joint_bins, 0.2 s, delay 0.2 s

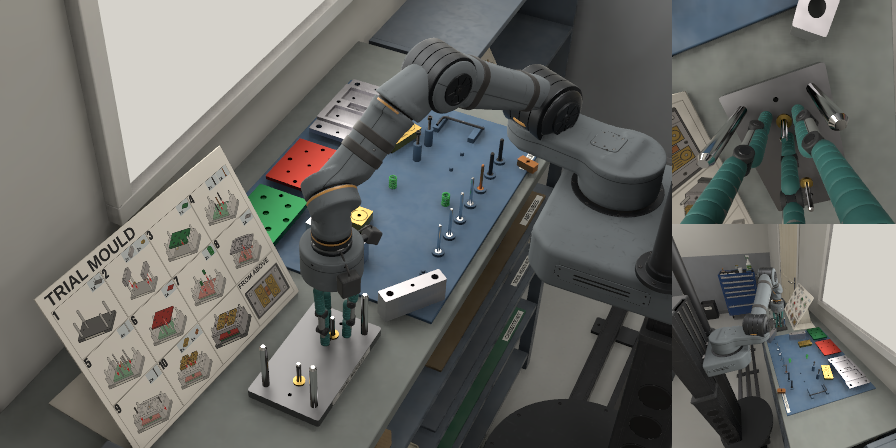R joints 10 -74 50 80 -15 57 -64, 410 369 33, 0 0 -100, -92 -38 0, 30. Torso joints 781. Base. Camera -127 1411 1331, 34 -66 -67, -89 -45 -1

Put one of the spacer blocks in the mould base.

122 136 109 127 120 152 119 60 128 128 128 128
